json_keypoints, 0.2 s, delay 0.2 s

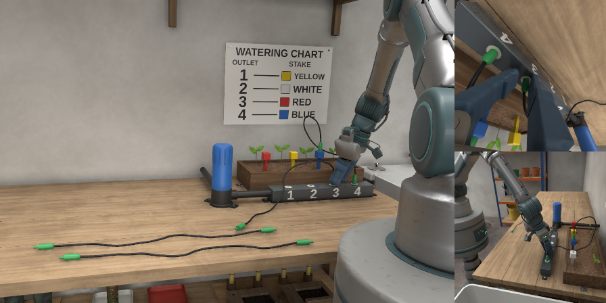R 657 -177 61, 23 24 -94, -57 82 7, 23. Base. Camera -401 451 405, 94 -25 -22, -25 -97 3
{"arm": {"points": [629.1, -205.9, 173.8, 668.8, -194.7, 59.1, 644.4, -159.8, 62.0]}, "base": [0.0, 0.0, 0.000]}

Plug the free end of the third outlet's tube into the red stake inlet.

{"arm": {"points": [606.1, -196.0, 217.4, 638.6, -193.3, 99.9, 617.1, -156.5, 102.6]}, "base": [0.1, -0.2, 0.000]}
